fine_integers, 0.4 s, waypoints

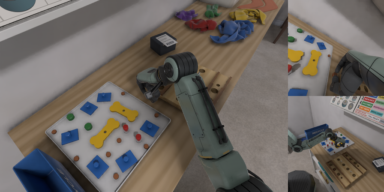R 651 -178 76, 0 0 -100, 99 -15 0, 3, tips 23 38 129, 24 69 131, 8 52 83, -13 49 74. Base. Camera 362 101 573, 47 -42 -78, -69 -72 -3
65147,-17789,7589,23801,20461,36,324,2263,3832,12893,2437,6884,13050,836,5248,8298,-1337,4930,7350,0,0,0

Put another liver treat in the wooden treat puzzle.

66156,-23574,8670,27970,14330,44,0,2263,4132,12793,2437,6684,13050,828,5246,8352,-1339,4932,7341,17,0,0
